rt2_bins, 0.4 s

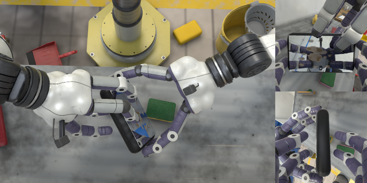R 669 202 236, -10 65 -76, 45 -65 -62, 72, tips 29 -48 234, 29 50 234, -29 50 234, -29 -48 234. L 648 239 197, 60 -72 -37, -69 -69 23, 193, tips 29 110 236, 29 -109 235, -29 -109 235, -29 110 235. Camera 773 285 1006, -22 -6 -97, -28 96 0

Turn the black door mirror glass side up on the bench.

0 135 85 186 128 128 128 166 128 128 128 128 127 128 128 128 128 128 128 128 127 129 129 128 128 128 30 128 128 128 128 128 128 128 128 128 128 128 128
